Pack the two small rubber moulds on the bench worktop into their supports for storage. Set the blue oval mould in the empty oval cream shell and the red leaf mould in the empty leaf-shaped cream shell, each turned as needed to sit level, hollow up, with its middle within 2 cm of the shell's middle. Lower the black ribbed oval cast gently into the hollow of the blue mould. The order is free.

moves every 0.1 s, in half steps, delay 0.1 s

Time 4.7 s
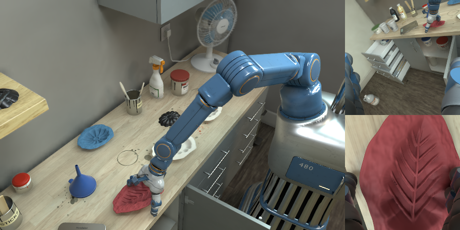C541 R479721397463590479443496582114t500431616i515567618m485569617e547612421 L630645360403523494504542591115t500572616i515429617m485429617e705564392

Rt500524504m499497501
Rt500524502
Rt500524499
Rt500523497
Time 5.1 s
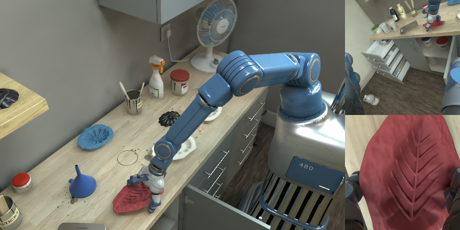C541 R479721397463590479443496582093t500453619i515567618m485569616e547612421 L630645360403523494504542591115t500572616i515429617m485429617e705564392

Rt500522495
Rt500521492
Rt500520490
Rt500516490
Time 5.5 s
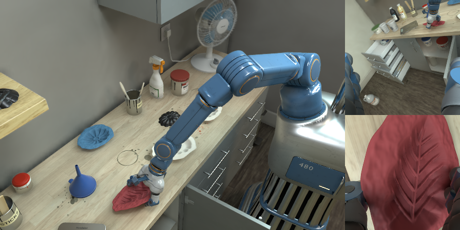C541 R479720397463590479443496582065t500480612i515567618m485569616e547612421 L630645360403523494504542591115t500572616i515429617m485429617e705564392

Rt500507496
Rt500494504
Rt500482509
R500502503502500499500t500489506i500498499m500494501
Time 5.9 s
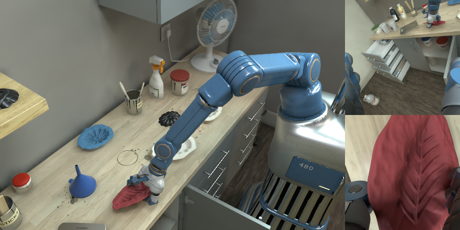C541 R479721397463590479443496582063t500483611i515567618m485570616e547612421 L630645360403523494504542591115t500572616i515429617m485429617e705564392

R502500499507500502500t500494503i500493499m500489501
R502498496512500505500t500499501i500489500m499486501
R503496495519500507500i500488500m499486501
R503494495525502511500i500488500m500500501
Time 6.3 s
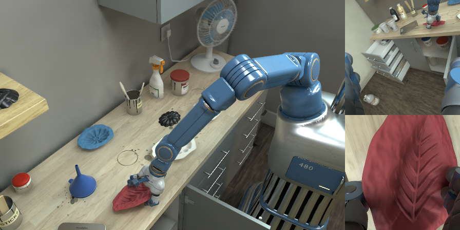C541 R479720397461591486444488582063t500474616i515559618m485560617e553615413 L630645360403523494504542591115t500572616i515429617m485429617e705564392

R503494495527502514500i500489500m500504500
R503492495527500514500i500489500
R503494495527502514500i500488500
R503496495526502512500i500488500
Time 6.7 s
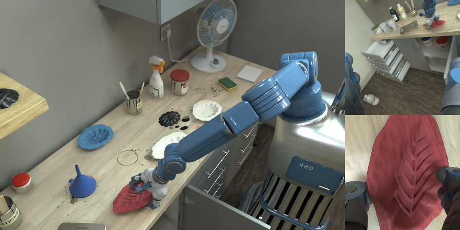C541 R479719396452588504446467578057t500474616i515547618m485561617e568625398 L630645360403523494504542591115t500572616i515429617m485429617e705564392

R503496495525502511500i500488500
R502498496522502511500i500488500
R503500497i500487500
Ri500487500
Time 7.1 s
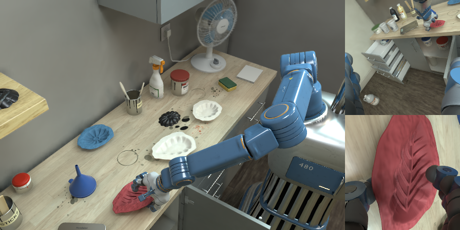C541 R480719394445582519450450571051t500474616i515534618m485562617e576636392 L630645360403523494504542591115t500572616i515429617m485429617e705564392

Ri500487500
Ri500487500
Rt500505498i500497498m500495501
Rt500513494i500493495m500488501
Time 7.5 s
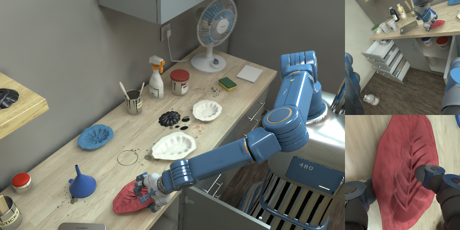C541 R480719394445582519451450571044t500474616i515521618m485561617e577636392 L630645360403523494504542591115t500572616i515429617m485429617e705564392

Rt500519490i500490492m500481501
Rt500517491i500490494m500482501
R500498500i500492496m500487500
Rt500507497i500494498m500490499
